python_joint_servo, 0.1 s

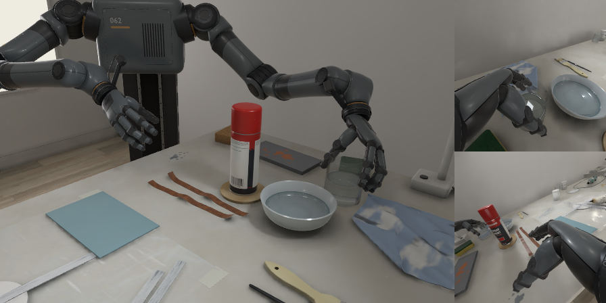R joints 41 49 -48 113 -136 38 -92, 515 75 113, 1 81 -59, 100 0 1, 96, tips 17 -13 122, 29 102 125, 6 107 124, -18 107 121. L joints 30 41 12 67 51 -62 24, 694 507 69, 28 -50 -82, -87 -49 1, 92, tips 17 8 123, 29 -101 125, 6 -101 125, -17 -101 121. Torso joints 549. Camera 1366 190 413, -91 8 -40, 8 100 2
right.servo_j([0.713, 0.855, -0.831, 1.966, -2.375, 0.663, -1.606])
right.gripper.move(0.096)
right.move_thumb(0.017, -0.013, 0.122)
right.move_index(0.029, 0.102, 0.125)
right.move_middle(0.006, 0.107, 0.124)
right.move_ring(-0.018, 0.107, 0.121)
left.servo_j([0.515, 0.715, 0.208, 1.167, 0.894, -1.079, 0.417])
left.gripper.move(0.092)
left.move_thumb(0.017, 0.008, 0.123)
left.move_index(0.029, -0.101, 0.125)
left.move_middle(0.006, -0.101, 0.125)
left.move_ring(-0.017, -0.101, 0.121)
torso.move(0.549)

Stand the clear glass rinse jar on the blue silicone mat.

right.servo_j([0.714, 0.855, -0.832, 1.964, -2.373, 0.662, -1.607])
right.move_thumb(0.017, -0.013, 0.121)
right.move_index(0.029, 0.106, 0.123)
right.move_middle(0.006, 0.108, 0.124)
right.move_ring(-0.018, 0.106, 0.121)
left.servo_j([0.516, 0.708, 0.202, 1.163, 0.888, -1.071, 0.419])
left.gripper.move(0.083)
left.move_thumb(0.017, 0.004, 0.124)
left.move_index(0.028, -0.098, 0.125)
left.move_middle(0.006, -0.096, 0.125)
left.move_ring(-0.017, -0.096, 0.121)
